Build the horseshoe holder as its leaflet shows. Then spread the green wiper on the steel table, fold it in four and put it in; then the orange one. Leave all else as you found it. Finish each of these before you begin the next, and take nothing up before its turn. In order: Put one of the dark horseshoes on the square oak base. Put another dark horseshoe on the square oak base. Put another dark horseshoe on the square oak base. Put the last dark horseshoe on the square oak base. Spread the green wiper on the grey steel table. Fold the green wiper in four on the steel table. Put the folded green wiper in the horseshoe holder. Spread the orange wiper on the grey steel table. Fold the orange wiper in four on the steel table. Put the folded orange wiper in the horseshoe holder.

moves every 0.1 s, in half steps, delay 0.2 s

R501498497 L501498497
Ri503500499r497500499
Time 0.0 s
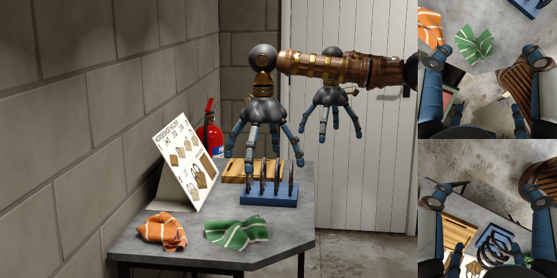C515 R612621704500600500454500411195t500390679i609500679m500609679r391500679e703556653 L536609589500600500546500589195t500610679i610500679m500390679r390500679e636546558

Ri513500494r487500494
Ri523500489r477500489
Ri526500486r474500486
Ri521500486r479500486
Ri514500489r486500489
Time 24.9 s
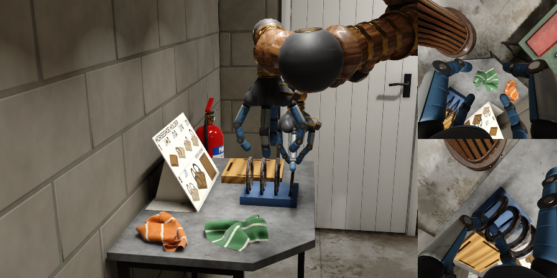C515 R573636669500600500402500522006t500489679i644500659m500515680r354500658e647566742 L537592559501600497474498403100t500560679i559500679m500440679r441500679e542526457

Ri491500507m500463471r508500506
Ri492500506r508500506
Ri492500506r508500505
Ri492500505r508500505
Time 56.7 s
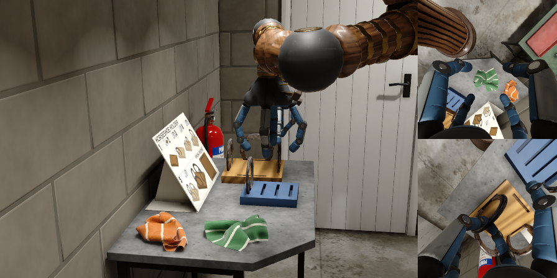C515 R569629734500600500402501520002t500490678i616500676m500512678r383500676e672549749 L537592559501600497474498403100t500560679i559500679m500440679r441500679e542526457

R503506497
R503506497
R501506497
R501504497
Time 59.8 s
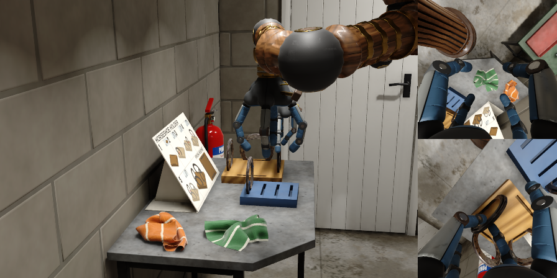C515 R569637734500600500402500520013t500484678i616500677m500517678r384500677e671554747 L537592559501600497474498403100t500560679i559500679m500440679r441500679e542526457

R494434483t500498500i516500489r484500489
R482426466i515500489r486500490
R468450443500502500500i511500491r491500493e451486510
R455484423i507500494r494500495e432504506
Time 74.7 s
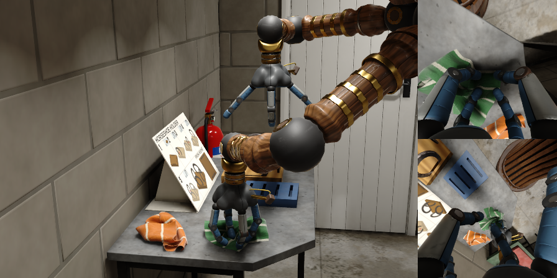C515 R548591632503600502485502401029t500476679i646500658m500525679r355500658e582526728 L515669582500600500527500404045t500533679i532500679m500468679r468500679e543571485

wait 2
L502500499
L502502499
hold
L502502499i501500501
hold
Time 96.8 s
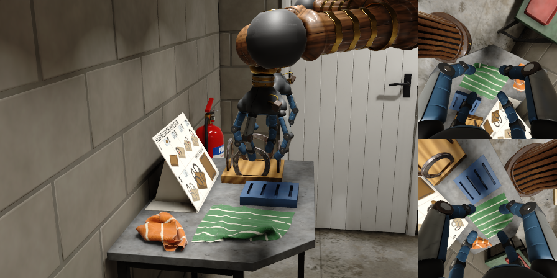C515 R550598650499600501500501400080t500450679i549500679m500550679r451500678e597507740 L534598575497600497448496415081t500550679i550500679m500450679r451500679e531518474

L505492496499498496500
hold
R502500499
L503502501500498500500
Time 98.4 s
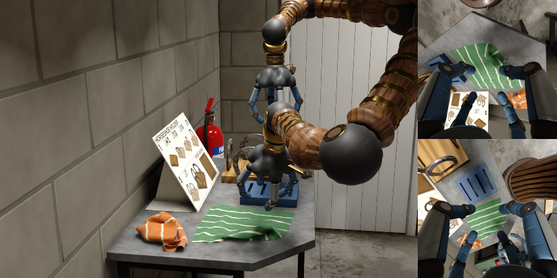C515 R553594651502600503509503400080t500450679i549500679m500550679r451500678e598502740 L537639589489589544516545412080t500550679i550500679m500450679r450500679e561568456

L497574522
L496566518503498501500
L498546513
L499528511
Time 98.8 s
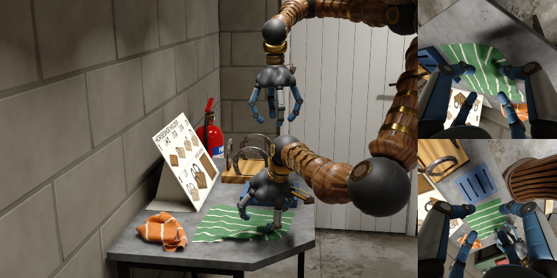C515 R553594651502600503509503400080t500450679i549500679m500550679r451500678e598502740 L537657595484585550526553419080t500550679i550500679m500450679r450500679e575584459

L501516508
L501510504
L501504502
hold
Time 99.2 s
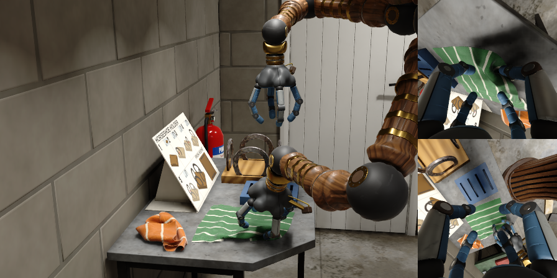C515 R553594651502600503509503400080t500450679i549500679m500550679r451500678e598502740 L536663597483584551526553420080t500550679i550500679m500450679r450500679e576588462

hold
Lt500501500
hold
L502500499
Lt500502500
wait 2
L501502497500498500500
L502502495500496500500
L505502490500488500500
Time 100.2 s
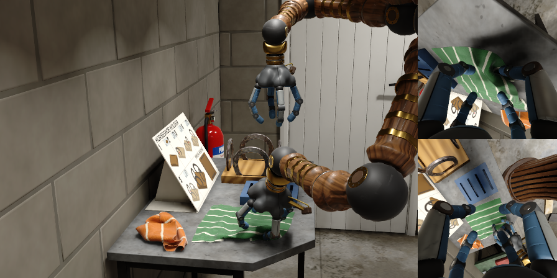C515 R553594651502600503509503400080t500450679i549500679m500550679r451500678e598502740 L536664598483585551526553420080t500549678i550500679m500450679r450500679e576588463

L507502483500480500500t500503501
L509502476500474500500
L508502474500470500500t500504502
L511502475500470500500t500505502
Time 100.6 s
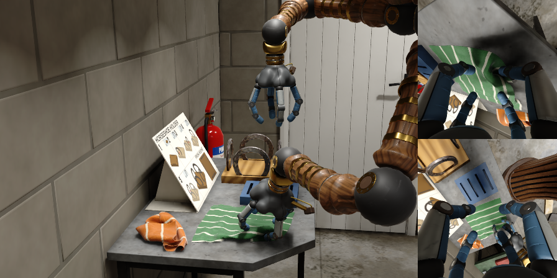C515 R553594651502600503509503400080t500450679i549500679m500550679r451500678e598502740 L536664596479585549533553422079t500548678i550500679m500450679r450500679e581591462

L512502475501470502500
L515502476501468502500t500506502
L518502477500468500500t500506502
L518502479500468500500t500507502
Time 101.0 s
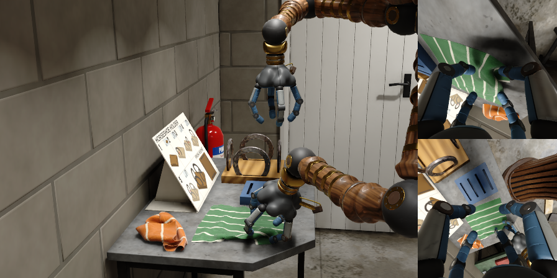C515 R553594651502600503509502400080t500450679i549500679m500550679r451500678e598502740 L538664590469584543549554431078t500547678i550500679m500450679r450500679e594597461

L518504479500470500500t500507502e535516509
L516504484498476501500e512506504
L513504487498482501500t500508502e501502502
L506504492500490500500e499502503
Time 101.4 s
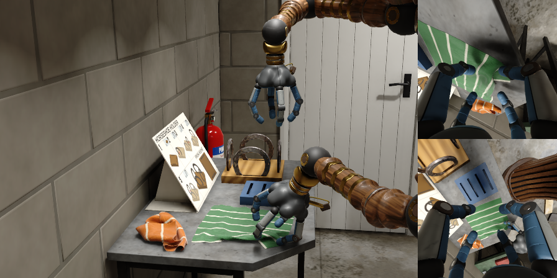C515 R553594651502600503509502400080t500450679i549500679m500550679r451500678e597502740 L541664585460584535564554445079t500548679i550500679m500450679r450500679e605602463

L503504497t500509502e500502500
Le501500502
hold
R501502497500502500500 L501502497t500509502
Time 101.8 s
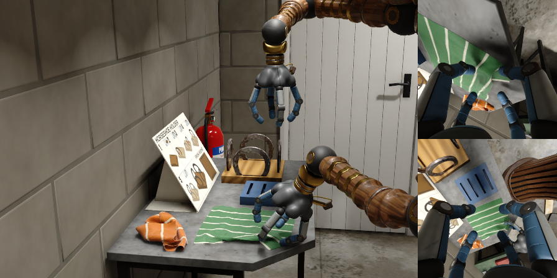C515 R553594651502600503509503400080t500450679i549500679m500550679r451500678e597502740 L542664584457585532569553450079t500548679i550500679m500450679r450500679e605602463

R488516489500508500500 L501494497500506500500t500510502
R472534480500516500500 L500486500501512502500
R458554470499524503500 L496484501501516502500t500506501
R449568462499530503500 L494482500500520500500t500501500
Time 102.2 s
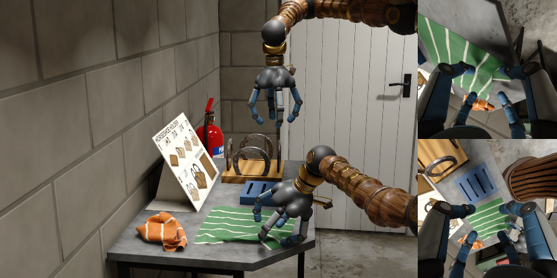C515 R552595650502600503506502400080t500450679i549500679m500550679r451500678e596504739 L542663584458585532568553449083t500552680i550500679m500450679r450500679e605601462

R444572460499534503500 L494484502500524500500t500494499
R443574458499534503500 L494488502500526500500t500493499
R446574459499534504500e450556452 L494492502500526500500t500494499
R446572459499534504500 L494496502503526501500t500497499
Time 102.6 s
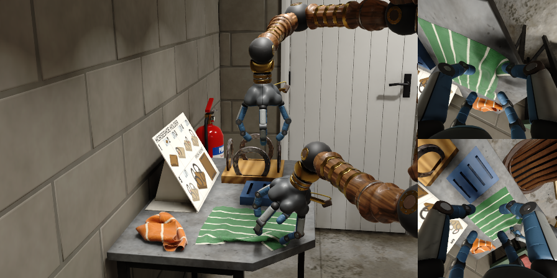C515 R541610643502600501484502401080t500450679i549500679m500550679r451500678e585516732 L541660584463585538559553439087t500556680i550500679m500450679r450500679e598596458

R445572462499534504500 L494498500503526501500
R444572460499534504500 L492498501500526500500
R444574460499534503500 L493500504500528500500
R445574462499534503500e469556445 L493500504500526500500
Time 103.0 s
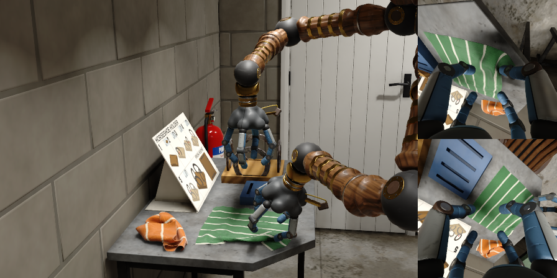C515 R528626634502600501459502409080t500450679i549500679m500550679r451500678e575529721 L539659585470584545546554429081t500550679i550500679m500450679r450500679e588588454

R450574466499532504500e473552446 L495500504500524500500
R456576471499530504500e480556448 L495504504500522500500
R470580481499528504500e492558458 L495506504502520499500
R484580491499526504500e500554468 L498506505502518499500
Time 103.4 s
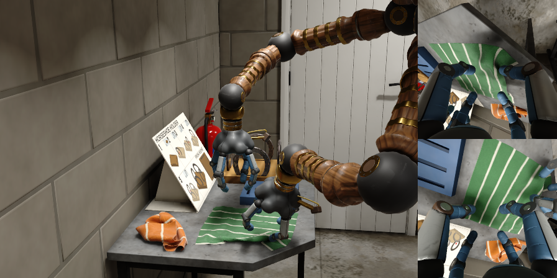C515 R516643625501600501437501422080t500450679i549500679m500550679r451500678e568542709 L538659586480585549531553421081t500550679i550500679m500450679r450500679e576578452

R490570497499520503500e504548475 L500508506500514500500
R494558500499514503500e506540479 L501510508500510500500
R498544501499508503500e506530485 L503512508500508500500
R503530501e501516489 L502510506500506500500
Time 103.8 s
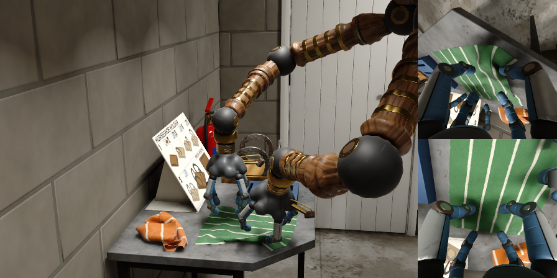C515 R511661622501600500423501436080t500451679i549500679m500550679r451500678e567553701 L537661587487585552520553418081t500550679i550500679m500450679r450500679e568572453

R501520502e499512492 L502508506500506500500
R501512502 L501506504
R502506499
hold
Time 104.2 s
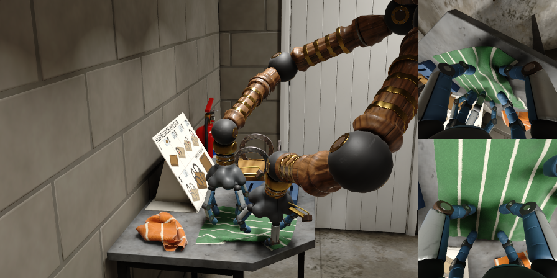C515 R510669622500600500421500439080t500451679i549500679m500550679r451500678e568557699 L537664588490584553515554417080t500549679i550500679m500450679r450500679e565570455

Lt500503501
hold
Lt500504501
hold
R503498503 Lt500505502
hold
Lt500505502
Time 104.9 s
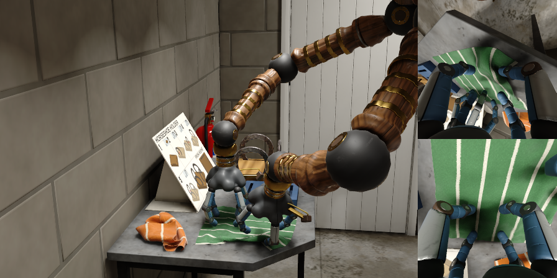C515 R510670622500600500421500438080t500451679i549500679m500550679r451500678e568558699 L537664588490585552515553417079t500548678i550500679m500450679r450500679e564570455

hold
L503502501t500506502
hold
R503500501
R503502501 Lt500506501
R501502502 L504502499500498500500t500507501
L504502492500494500500
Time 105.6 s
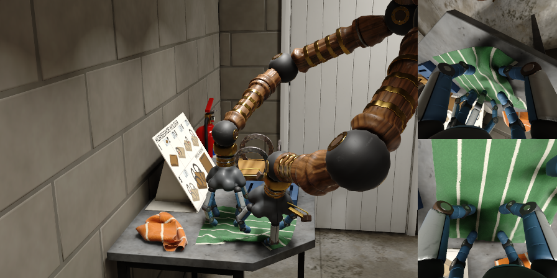C515 R510670622500600500421500438080t500451679i549500679m500550679r451500678e568558699 L537664588490585552515553417079t500548679i550500679m500450679r450500679e564570455

R503502501 L504502486500488500500
Ri501500500r499500501 L504504480500484500500
L502504476500480500500
Rt500499500 L504502475503480501500
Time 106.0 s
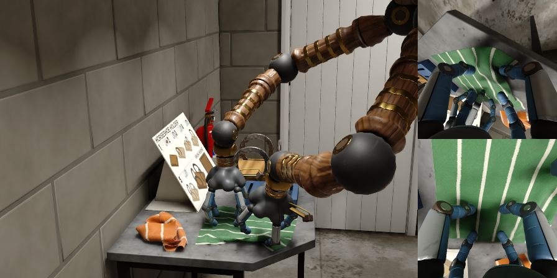C515 R510670622500600500421500438080t500451679i549500679m500550679r451500678e568558699 L537664587488585552519553417081t500550679i550500679m500450679r450500679e567572454

L507504477501478502500
L507504478500476500500
L508504480500476500500t500507502
L511504482500476500500
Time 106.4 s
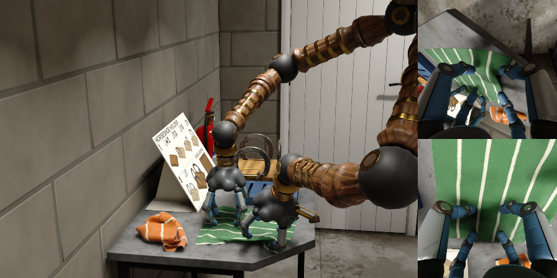C515 R510670622500600500421500438080t500450679i550500679m500550679r451500679e568558699 L537664581480585550531553421080t500549678i550500679m500450679r450500679e579578450

L511502483500478500500
Rr498500500 L509502489500484500500t500508502
L506504494500490500500
hold
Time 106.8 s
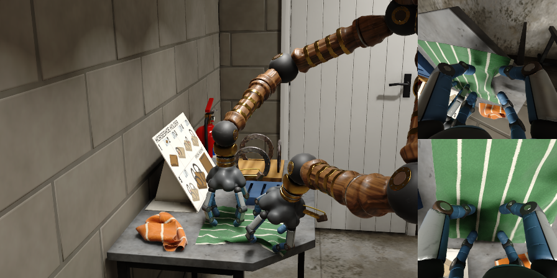C515 R510670622500600500421500438080t500450679i550500679m500550679r451500679e568558699 L538664577472585546544553428080t500549679i550500679m500450679r450500679e591584448

Rr498500501 Lt500508502
hold
hold
R503480501i501501501
R501460496
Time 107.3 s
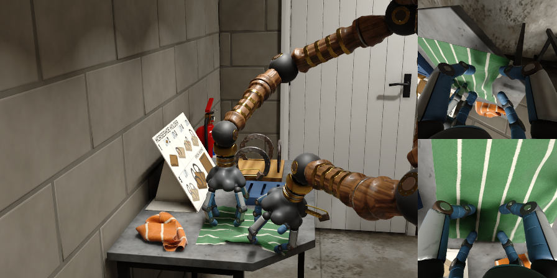C515 R510670622500600500421500438080t500450679i550500679m500550679r450500679e568558699 L539664576471585544547553429080t500549679i550500679m500450679r450500679e594586449

R489458468498504494500r501500500 L502502499501498502500
R477468438497508486500i499500499e459492436
R470482419498510482500i499499499e452498409 L502504499
R468490412499510484500e457506398 Lt500508502
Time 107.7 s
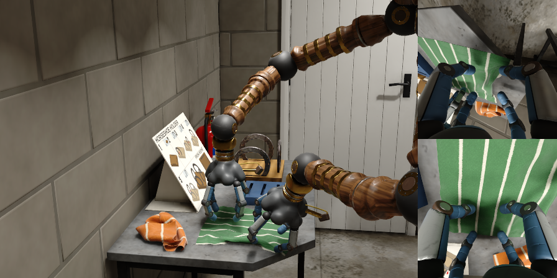C515 R509664619501600499420500439080t500450679i551501680m500550679r449500679e567556698 L539664576470585544547553430080t500550679i550500679m500450679r450500679e594586449

R470498411497510484500e463512390
R472502419497510484500e472512393
R482510447497506491500e484512421
R495520479499502496500e496514457
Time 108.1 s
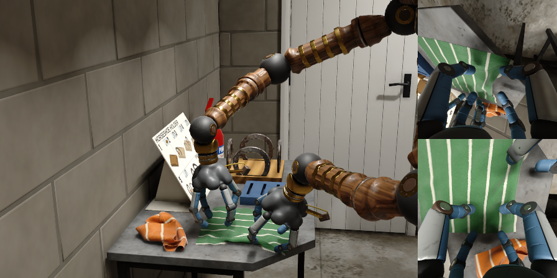C515 R502661600515599497417511446080t500450679i550500679m500550679r450500679e557557676 L539664576470585544547553430080t500550679i550500679m500450679r450500679e594586449

R499522496e501512478
R501524502
R503518501499500503500
R503512501
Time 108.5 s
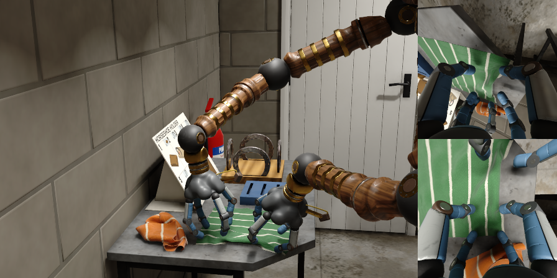C515 R499665593521598495416516448080t500450679i550500679m500550679r450500679e555559665 L539664576470585544547553430080t500550679i550500679m500450679r450500679e594586449

R501504502
R503502501
Lt500507502
Rr499501500
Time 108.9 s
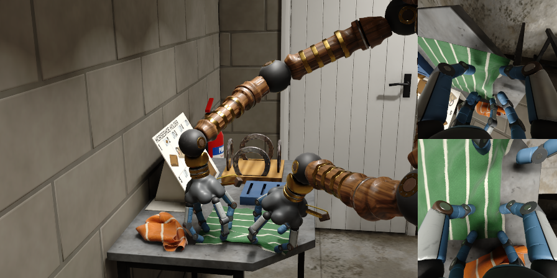C515 R499668593520598495416515448080t500450679i550500679m500550678r451499679e555561664 L539664576470585544547553430081t500550679i550500679m500450679r450500679e594586449

hold
R501502502
R497500503m500501501
R493500504
R489500504
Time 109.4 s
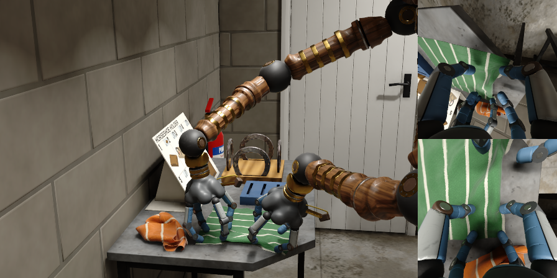C515 R499668593520598495416514448079t500450679i550500679m500549678r451499678e555561664 L539664576470585544547553430080t500549679i550500679m500450679r450500679e594586449

R487500505r498501500 Lt500507502
R486500507m499502501
R489500506m499503501r498501501
R493500504r498501501
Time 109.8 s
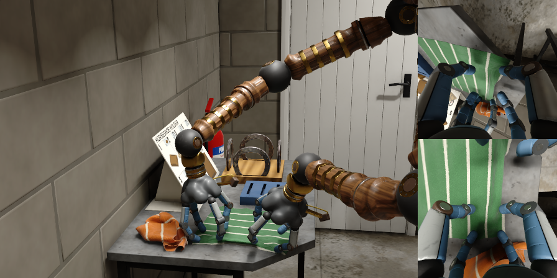C515 R496668593520598495416514448079t500450679i550500679m501548679r451500678e555561662 L539664576470585544547553430080t500549679i550500679m500450679r450500679e594586449

R497500503
Rm499504501
Rr497501501 Lt500507502
Rm498504501
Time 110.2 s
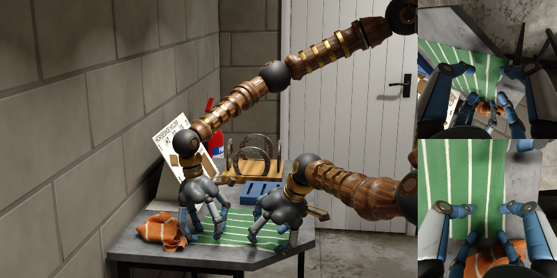C515 R495668594520598495416514448079t500450679i550500679m501548679r451500679e555561661 L539664576470585544547553430080t500549679i550500679m500450679r450500679e594586449

R501498502t500502500i498500500m499501501r500501501 L503500501t500502501i498500499m500503500r502500500
R501476502t500503499i496500499m499497499r503500499 L503488501t500498500i495500499m500504499r504500499
R502450506t500506499i492500498m499491498r509500498e491474518 L502470499500500500500t500499500i498500500m500502500r502500500
R515426512500494500500t500508498i488500497m500486496r513500496e493462541 L502454499497504499500t500496499i496500499m500503499r504500499
R532414519501488502500t500500501i500500501m500499500r500500501e497460558 L505446502496508499500t500499500i501500500m500500501r499500500
R551420531499480503500t500496501i506500502m500507502r494500502e507464578 L506438504491514499500
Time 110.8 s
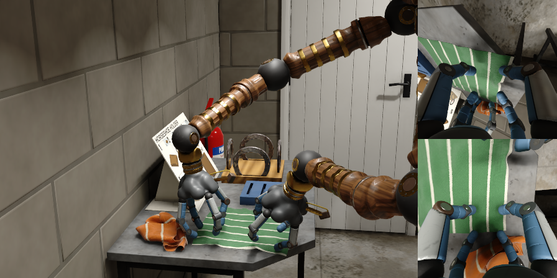C515 R494663594520598495416514448073t500453678i546500678m500546678r454500678e554558663 L539661576470585544547553430076t500549679i547500679m500452678r453500678e594585448

R568432544499474503500e516470585 L505434502487518498500
R574440549499470504500i504500501e520468584 L505434502484524497500
R573440547499470504500e523466579 L505436502480530496500
R573440547499470503500e525468574 L505436502477532495500
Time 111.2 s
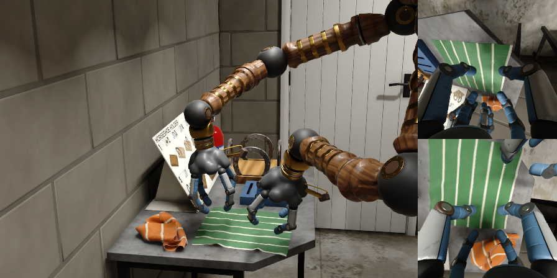C515 R504646600517599497423511437074t500453679i546500679m500546679r454500679e556550681 L540648576475588541540548422076t500547679i547500678m500452679r453500678e583577447

R575440546499470503500e526464571 L505436502477532495500
R576440548499470503500 L505436502480530496500
R576440548499470503500 L507434502480530496500
R575440546499470503500 L507434502477532495500
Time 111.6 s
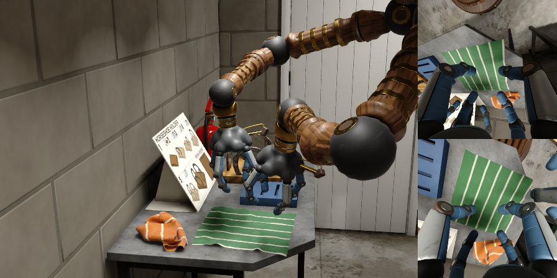C515 R519633610512599500439507421076t500452679i548500679m500548679r453500679e562541699 L541634575486594531522533408076t500548679i548500679m500452679r452500678e562561451

R576440548499470503500e535454558 L508436504477532495500
R574442549499470504500e539454559 L506438504477532495500
R573440547499470504500 L505438502477530495500
R575440546501470502500 L507442502480528496500
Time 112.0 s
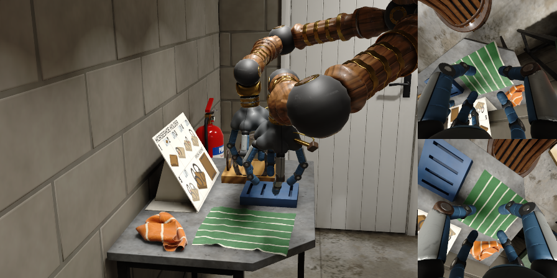C515 R535620621508600501459504409076t500452679i548500679m500548679r453500679e570532715 L542620575495598517500517402076t500548679i548500679m500452679r452500678e545544459

R572442545501470502500 L507448502482526498500
R559452537499476503500 L504458501486520496500
R543466526501484502500 L502468499489516498500
R523484511502492499500 L502484499
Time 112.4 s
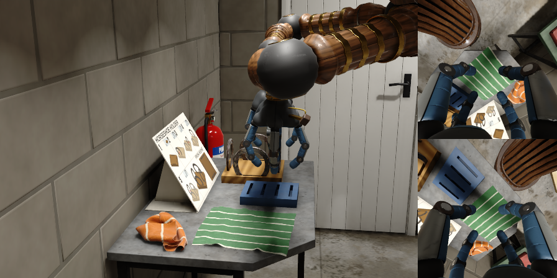C515 R551607631503600502480503402076t500452679i548500679m500548679r453500679e581523727 L543607575500600503478503402076t500548679i548500679m500452679r452500678e534529470

R507494502 L502494499497502499500
hold
hold
hold
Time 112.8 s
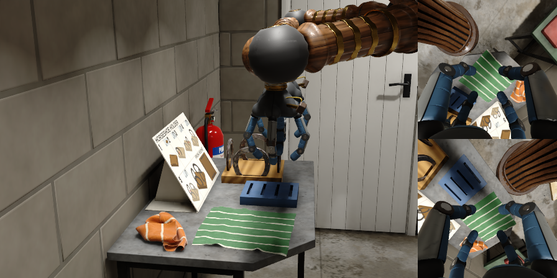C515 R556602635502600502487503401076t500452679i548500679m500548679r453500679e585520732 L544602575501600497471498404076t500548679i548500679m500452679r452500678e531525474

hold
hold
L504500499
hold
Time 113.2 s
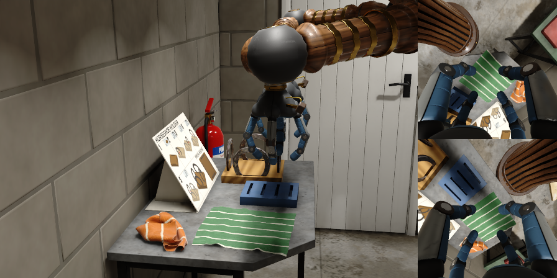C515 R556602634503600502487503401076t500452679i548500679m500548679r453500679e585520731 L544603575501600497471498404076t500548679i548500679m500452679r452500678e531525474

hold
hold
R489520498496512499500e506518504 L490520508504490499500
R475544494492526501500e508536504 L478544516507476496500
R461566492487540500500 L466566524511464494500
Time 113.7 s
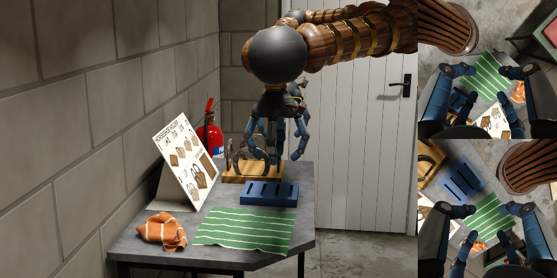C515 R556603634503600502486502401076t500452679i548500679m500548679r453500679e585520731 L544603575502600498472498404076t500548679i548500679m500452679r452500678e531525474

R452580489485548499500 L457580529513456494500
R449588488483552499500 L453586531514454493500e524578496
R449588488484554501500 L455586530514452493500e527576497
R451588487484554501500 L455586530515452495500
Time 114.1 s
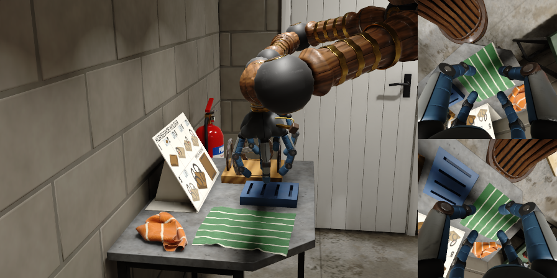C515 R546619632503600491456494410076t500452679i548500679m500548679r453500679e588532732 L535619581507600507501507400076t500548679i548500679m500452679r452500678e534538473

R451588487484554501500 L455588530515452495500
R456588488485552501500e530586481 L458588527515452495500
R460588488485546501500e529578480 L463588523513458495500
R475584494491528503500e523564480 L476584517508474497500
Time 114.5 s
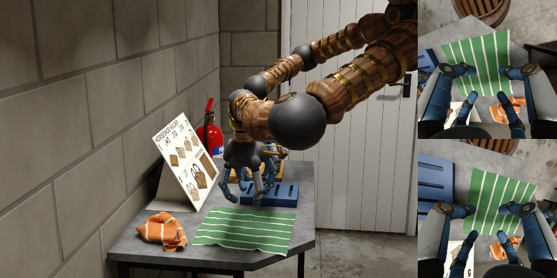C515 R535639629498598479424485437076t500452679i548500679m500548679r453500679e594552729 L525639589508598519537515408076t500548679i548500679m500452679r452500678e541556473

R490578497497510503500e512546479 L490578508
R497570499 L499570503
R502562499 L502562499
R502546499 L502546499
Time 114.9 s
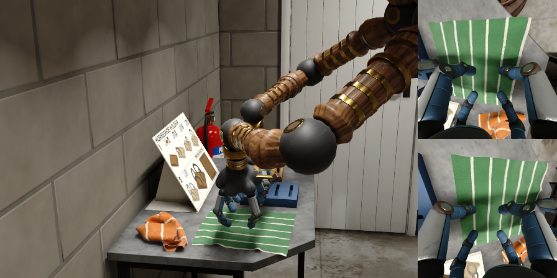C515 R530657628494597475414482452076t500452679i548500679m500548679r453500679e598566725 L520657592507597525551518416076t500548679i548500679m500452679r452500678e546569476

R502530499 L502532499e503510508
R502520499 L502522499
R502514499 L500512500
R502506499 L502504499
